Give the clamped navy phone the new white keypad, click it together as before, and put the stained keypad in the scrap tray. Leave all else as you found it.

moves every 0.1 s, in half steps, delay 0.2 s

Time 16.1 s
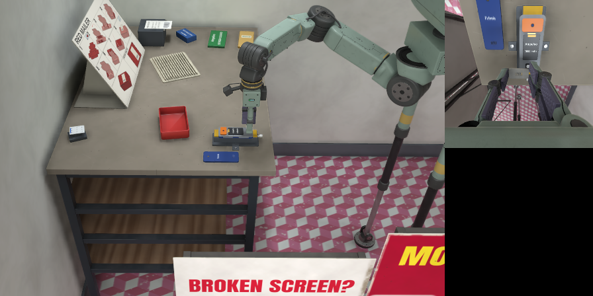C541 R528740554500600500500500600038e584686625

R502560457
R501562476
R501556490
R502544498
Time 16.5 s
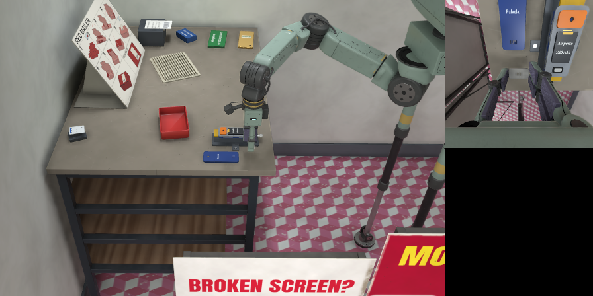C541 R528753544500600500500500600038e579691619

R502528500
R500512500
R500508500
R500506500500500500510
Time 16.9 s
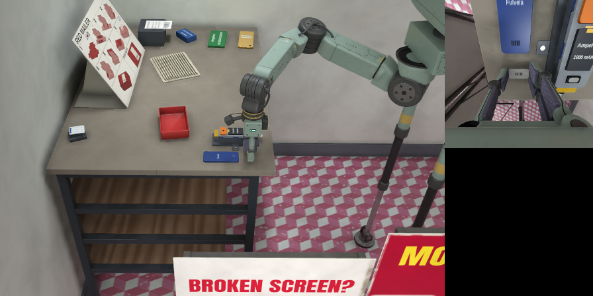C541 R529758544500600500500500600038e578694619

R500504500500500500505
hold
hold
hold
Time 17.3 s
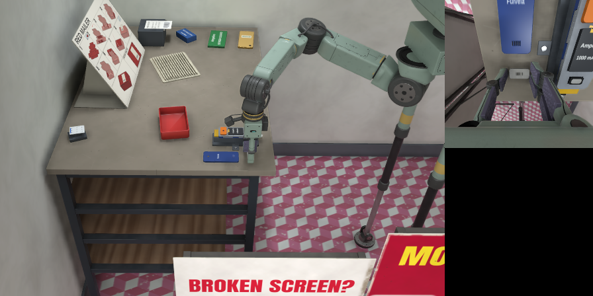C541 R529758544500600500500500600043e578694619

hold
R500496502
R499484504
R497462505
R491444509
R475438524
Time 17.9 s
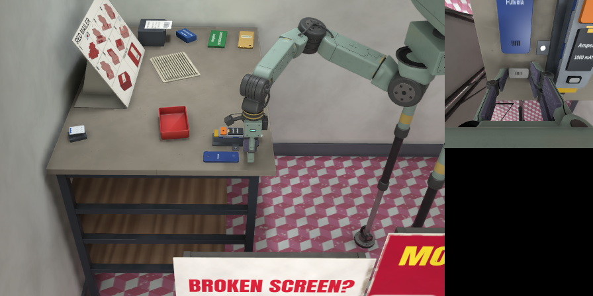C541 R528756544500600500500500600043e579692619

R457446540
R443464554
R437484559
R439500559
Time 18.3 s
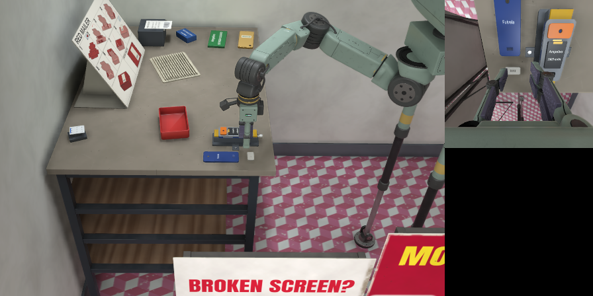C541 R522744550500600500500500600043e580688619

R446506552
R461512538
R473518524
R487516512
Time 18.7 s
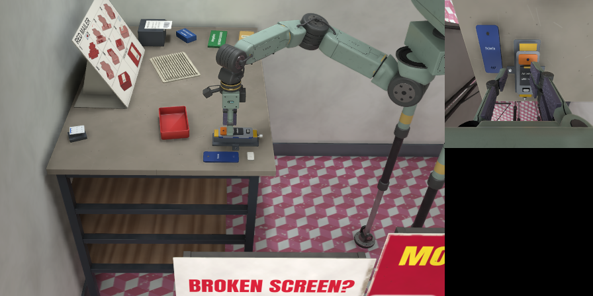C541 R509744563500600500500500600043e579691619

R497510505
hold
hold
hold
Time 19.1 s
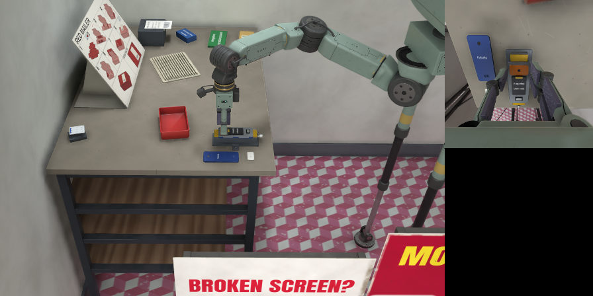C541 R507746564500600500500500600043e579692619

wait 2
R498504500
R498508498
R498512498
R500512500
